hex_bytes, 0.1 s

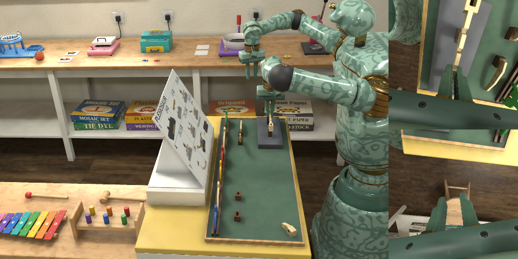R 226 747 1797, 1 100 0, -97 1 -22, 24. L 274 819 1555, 0 100 0, -99 0 11, 5. Base. Camera 927, -3 49 87, 100 5 0

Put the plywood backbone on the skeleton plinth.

800800800800800800C8F800800800800800800FFF800800800
